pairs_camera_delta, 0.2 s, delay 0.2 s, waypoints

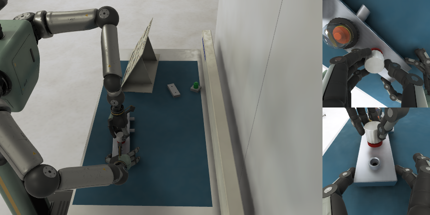R -184 219 1519, -7 -20 98, 100 -8 6, 73, tips 0 -48 145, 23 78 145, 0 42 146, -23 78 145. L -190 131 1552, 1 75 67, 66 49 -56, 34, tips 0 23 145, 23 -18 146, 0 -29 148, -23 -19 146. Base. Camera 2095, -1 -75 -66

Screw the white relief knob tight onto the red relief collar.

R: position x=-1 y=+0 z=+0 rotation rx=+0.0 ry=-0.1 rz=-0.1 grip=-14 thumb thumb_x=+0 thumb_y=+36 thumb_z=-7 index index_x=+0 index_y=+0 index_z=+0 middle middle_x=+0 middle_y=-52 middle_z=-20 ring ring_x=+0 ring_y=+0 ring_z=+0 | L: position x=-1 y=-1 z=+0 rotation rx=+0.6 ry=+37.6 rz=+33.5 grip=-15 thumb thumb_x=+0 thumb_y=-8 thumb_z=-3 index index_x=+0 index_y=+1 index_z=+0 middle middle_x=+0 middle_y=+14 middle_z=-3 ring ring_x=+0 ring_y=+0 ring_z=+0 | base forward=+0 left=+0 turn_left=+0.0
